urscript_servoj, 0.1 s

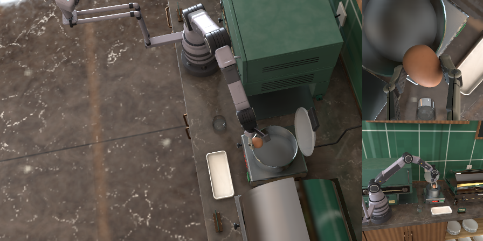R joints -12 49 77 10 43 -44, 557 140 219, 16 16 -97, 76 -65 2, 44. Camera 1182 -20 1888, -42 -6 -91, 15 98 -14
servoj([-0.2057, 0.8567, 1.3438, 0.1738, 0.7548, -0.7693])
rq_move(133)

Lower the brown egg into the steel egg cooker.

servoj([-0.2785, 0.8817, 1.3371, 0.1544, 0.7493, -0.6575])
rq_move(148)
